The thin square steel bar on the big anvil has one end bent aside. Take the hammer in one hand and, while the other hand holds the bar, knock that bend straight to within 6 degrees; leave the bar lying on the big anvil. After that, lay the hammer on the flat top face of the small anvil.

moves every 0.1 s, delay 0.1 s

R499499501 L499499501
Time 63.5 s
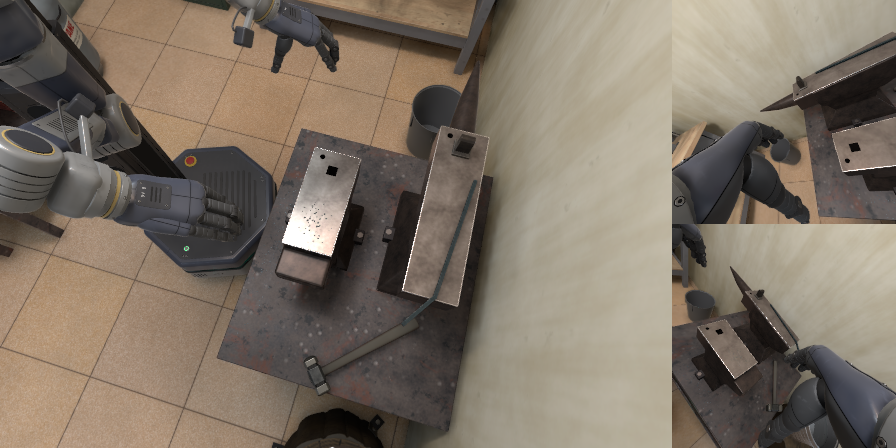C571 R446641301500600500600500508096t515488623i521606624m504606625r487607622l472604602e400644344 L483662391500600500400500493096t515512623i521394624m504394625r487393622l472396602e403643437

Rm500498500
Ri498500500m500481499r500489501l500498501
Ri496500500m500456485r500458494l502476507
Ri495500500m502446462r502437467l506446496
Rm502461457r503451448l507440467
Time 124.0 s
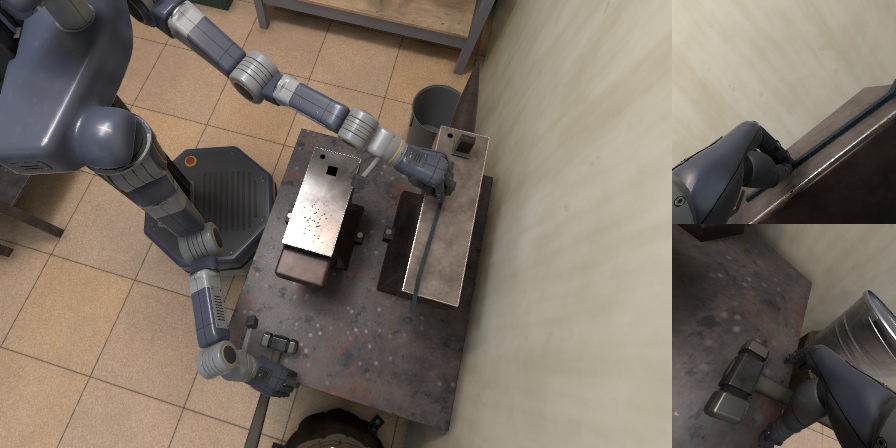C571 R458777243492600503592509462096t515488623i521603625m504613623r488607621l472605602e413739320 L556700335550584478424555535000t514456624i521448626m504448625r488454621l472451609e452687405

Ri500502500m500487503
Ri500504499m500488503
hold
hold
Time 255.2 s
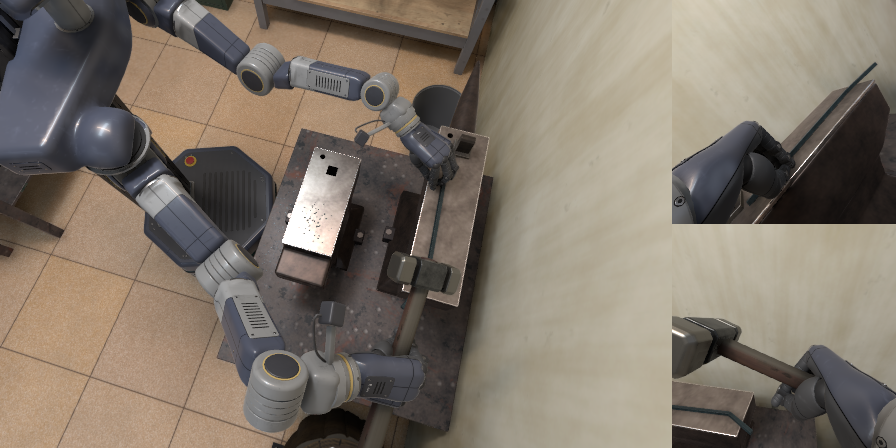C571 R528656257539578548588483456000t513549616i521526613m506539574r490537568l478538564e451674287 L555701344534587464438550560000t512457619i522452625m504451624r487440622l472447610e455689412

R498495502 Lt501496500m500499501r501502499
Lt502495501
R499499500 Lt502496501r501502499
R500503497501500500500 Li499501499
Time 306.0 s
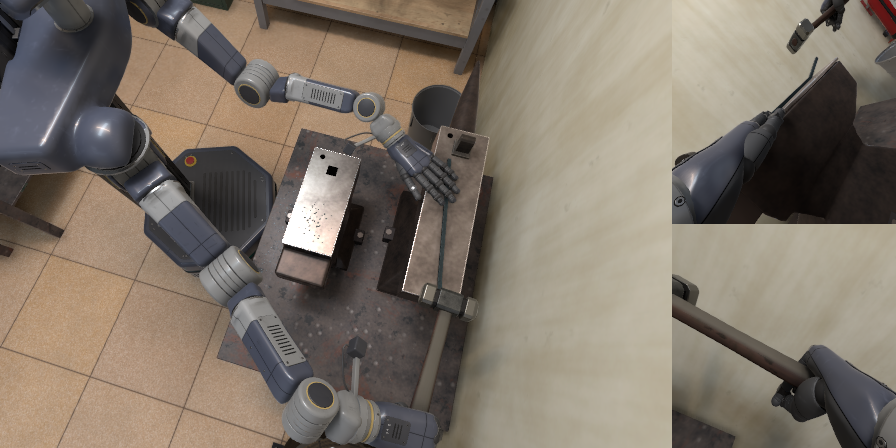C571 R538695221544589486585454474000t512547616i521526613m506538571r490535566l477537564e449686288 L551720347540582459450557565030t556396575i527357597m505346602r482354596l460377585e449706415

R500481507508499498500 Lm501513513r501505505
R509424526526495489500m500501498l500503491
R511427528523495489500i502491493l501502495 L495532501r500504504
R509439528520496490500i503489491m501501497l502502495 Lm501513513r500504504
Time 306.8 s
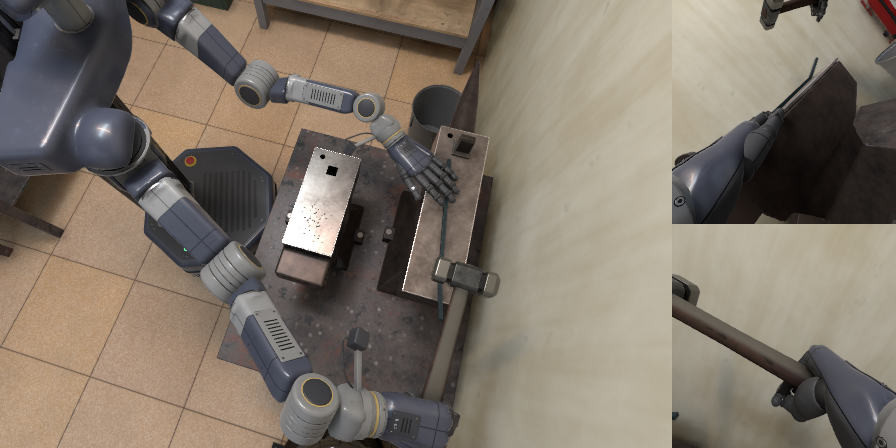C571 R543667236557581514579450464000t512547616i522526613m506538571r490535566l477537564e452679288 L551721347540582459450557565030t556396575i527357597m504347602r482356598l460377585e449706416

R505463523518498493500 Lm501513512
R497507496505501501500
R487574456482505512500 Ll500510510
R479629431464508521500 Lm501514513
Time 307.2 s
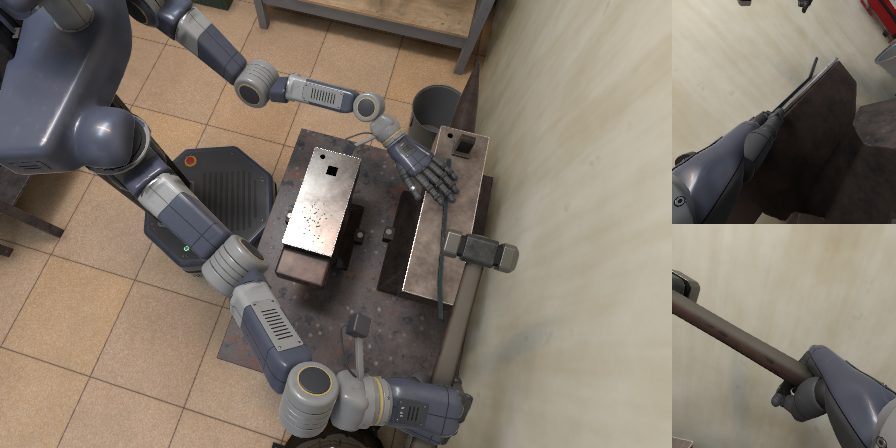C571 R544661239560578518578449463000t512547616i522526613m506538571r490535566l477538564e454674290 L551721348540582460450556565030t556396575i527357597m504347602r482356598l460377585e449706415

R478652434457508525500e476574504
R486592466473505515500e483550508 Li498500501e501499501
R500480506509499498500i502492494m500501498l501501495e498489498 Lm502514514r501503504l501511510
R508422525526495490500m500501498l500503490e508458492 Le501490502
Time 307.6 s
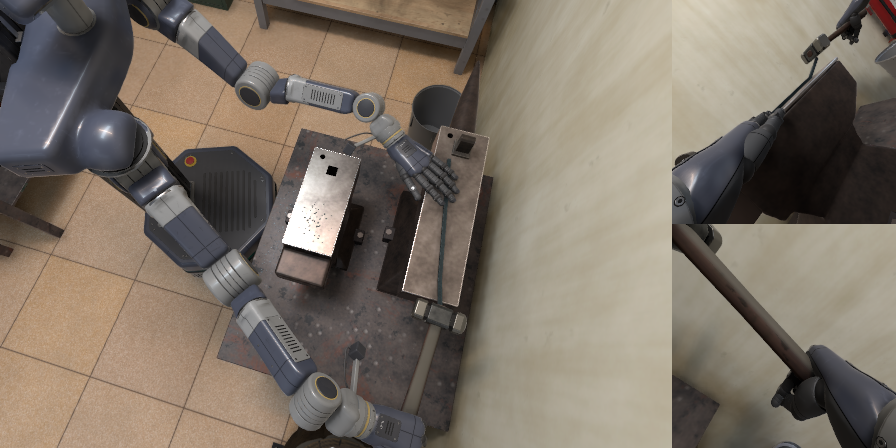C571 R536705218539589477586455475000t513548616i522525612m507539568r492535566l480537567e446698289 L551721348540582460450556566030t556396575i527356597m504347602r482356598l460377585e449707415

R510428527523495489500i502491492l501501495 Lm502514514r501503504
R510438527520496490500i503488490m500500497l501501495 Lm502514514
R507450526521497492500i502490492
R509449529523497491500i502491493
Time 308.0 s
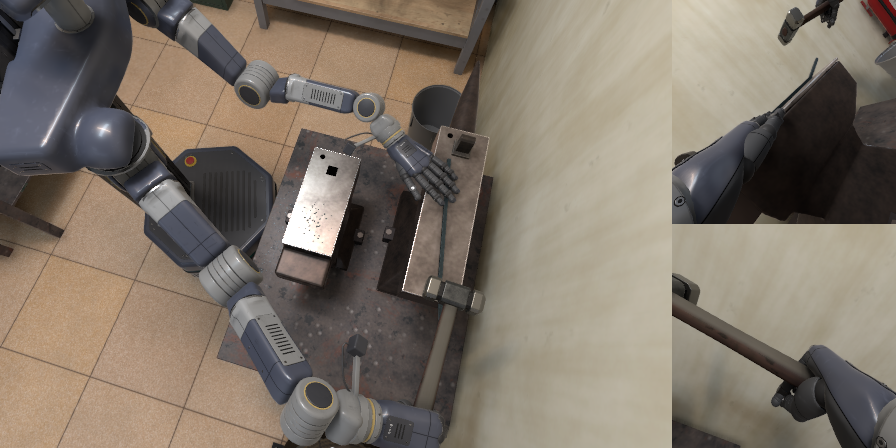C571 R541678229552586503582452468000t512547616i522526613m506538571r490535566l477537564e450683287 L551721347540582459450557565030t556396575i527356597m504346601r482354596l460378585e449706415

R509442533524497490500 Ll500510510
R507448531522497490500 Li498500500
R505463522518498493500 Lr500505505
R502481512513499497500
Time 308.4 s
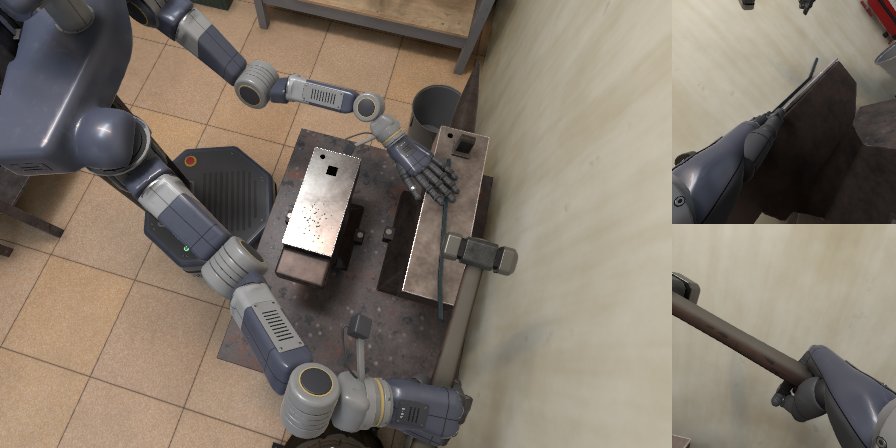C571 R545656243562575524577450461000t512547616i521526613m506538571r490535566l477537564e453675289 L551721348540582459450557565030t556396575i527356597m504346601r483354596l460377585e449706415

R501492505510500498500 Lr500505505
Lm502515514
Li498500499r501504505
Li498500499r501505505
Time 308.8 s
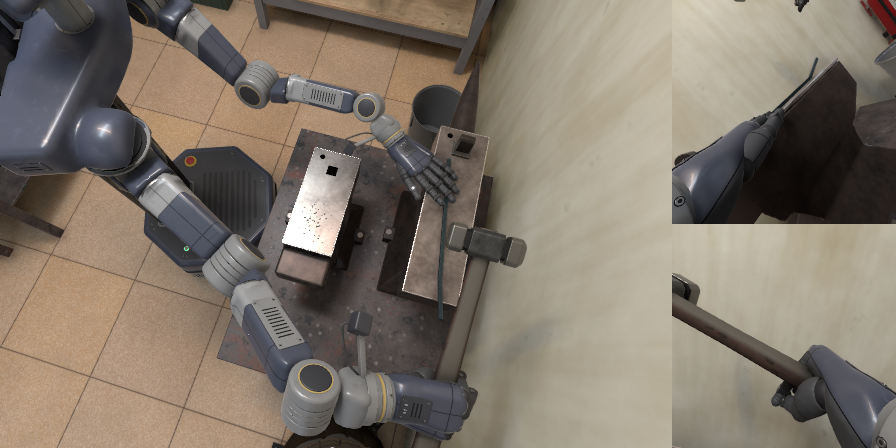C571 R546654245563573528576450459000t512547616i521526613m506538571r490535566l477537564e454673290 L551721348540582459450557565030t556396575i527356597m504346602r482356598l460377585e449706415

Li498501500r500504505l501510510
Li498500498l501510510
R498500501509499500500 Li497501499
R496508500515498501500 Li497500499
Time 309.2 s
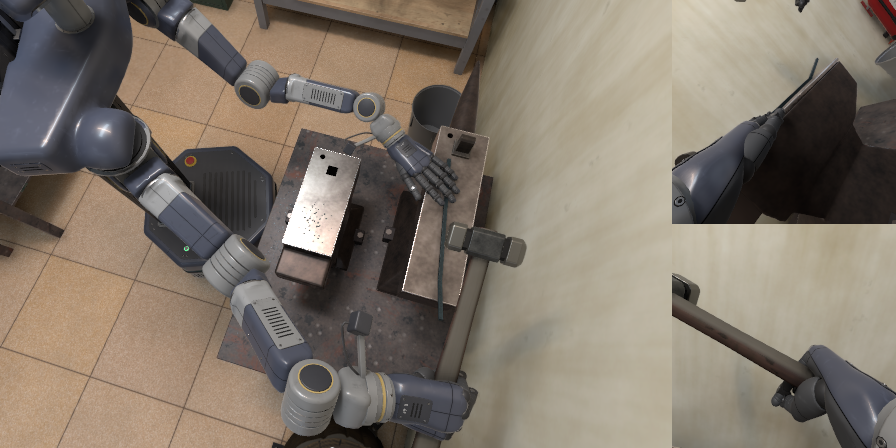C571 R546654245563573528576450459000t512547616i521526613m506538571r490535566l477537564e454673290 L551721347540582459450557565029t556396575i527357597m504347602r482355597l460378585e449706415

R496510499517498501500 Li498499497l501510510
R498505499 Li498498495m502513513
R496525485499501504500 Li498497494
R489578453480504512500 Li498497494r501504504l501510510
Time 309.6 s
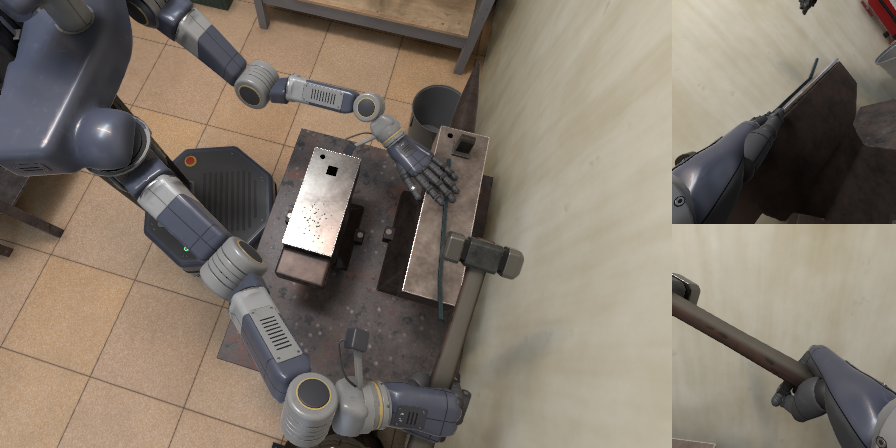C571 R544658244561571536578455456000t512547616i521526613m506538571r490535566l477537564e453673289 L551721348540582459450557565030t556396575i527356597m504347602r482355597l460377585e449706415

R481629431464507521500 Li498497494l501510510
R476650433456509524500 Li498496492
R483593464472506515500 Li498496492
R500482505507499498500t505510496i502492494m501501498l502502495 Li498496491r500503504
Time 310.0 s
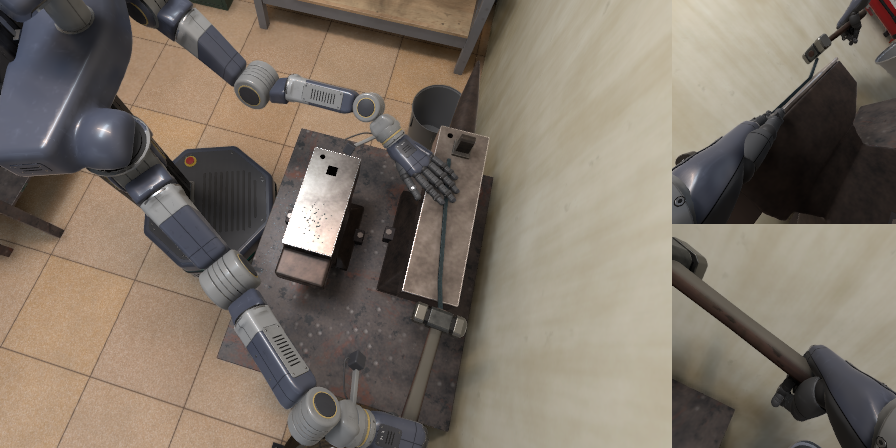C571 R536711216539591485586458471000t513548616i522525612m506538569r491535566l479537567e447691288 L551721348540582459450557565031t556396575i527354594m505346602r483356598l460377585e449707416

R512425527525495490500l501503492
R514428530523495490500m500501499l501502495 Li500500499m501514513
R510440528521497490500i503488490m500501497l501501495 Li501505508r500504504
R505449526521497492500t506509497 Li501506510r499504504l500510510
